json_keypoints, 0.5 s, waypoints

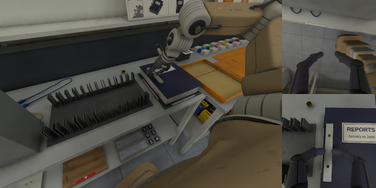R 439 -392 88, 47 -5 -88, -19 -98 -4, 14, tips 0 -16 130, 0 14 131. L 318 410 172, 0 0 -100, 0 -100 0, 30, tips 0 24 146, 0 -23 147. Base. Head -37 46. Camera 101 -48 428, 56 -41 -72, -60 -80 0
{"right": {"points": [382.4, -386.1, 193.5, 442.2, -375.8, 88.6, 436.0, -409.0, 87.3], "thumb": [0.0, -16.4, 130.3], "index": [0.0, 14.1, 130.7]}, "left": {"points": [318.7, 409.5, 292.3, 318.4, 384.8, 172.2, 318.4, 434.6, 172.3], "thumb": [0.0, 23.5, 145.9], "index": [0.0, -22.9, 146.7]}, "base": [0.0, 0.0, 0.000], "head": [-0.638, 0.801]}

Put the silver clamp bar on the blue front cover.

{"right": {"points": [382.1, -385.1, 172.5, 441.8, -381.5, 68.0, 438.1, -401.1, 67.1], "thumb": [0.0, -10.1, 126.7], "index": [0.0, 3.9, 125.5]}, "left": {"points": [318.9, 409.6, 292.2, 318.6, 384.6, 172.1, 318.6, 434.9, 172.2], "index": [0.0, -23.2, 146.8]}, "head": [-0.636, 0.800]}
